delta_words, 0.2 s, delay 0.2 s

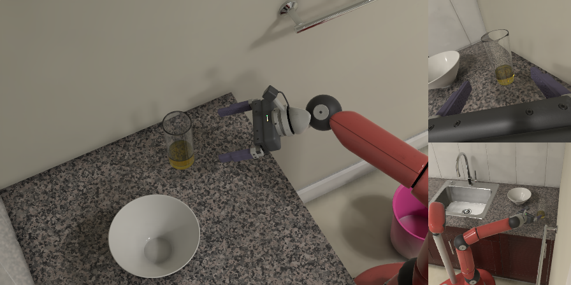R -21 1310 867, -95 33 -1, -1 0 100, 110. Camera 1417, -3 84 54, 100 3 0

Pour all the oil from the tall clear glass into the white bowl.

R left 10 down 3
